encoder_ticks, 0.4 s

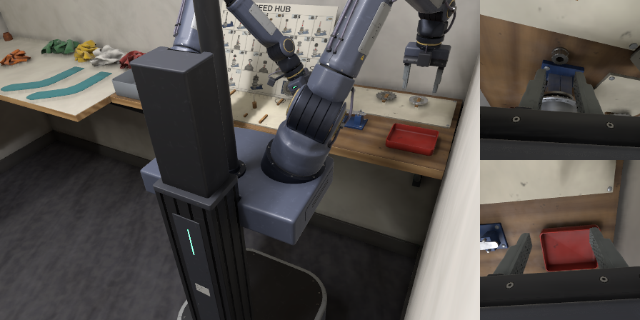R joints -5 27 -28 89 -7 60 -16, 474 -368 980, 0 0 -100, 0 -100 0, 72. L joints -19 45 6 112 9 16 113, 413 -64 885, 9 -49 -87, 99 17 0, 34. Torso joints 519. Base. Camera -661 -476 1501, 67 46 -58, 51 -86 -9
1990,2351,1729,3061,1963,2734,1863,72,1828,2558,2116,3317,2156,2225,3336,34,519,0,0,2048

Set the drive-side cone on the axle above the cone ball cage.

1990,2351,1729,3061,1963,2734,1863,72,1846,2593,2124,3322,2156,2186,3319,34,519,0,0,2048
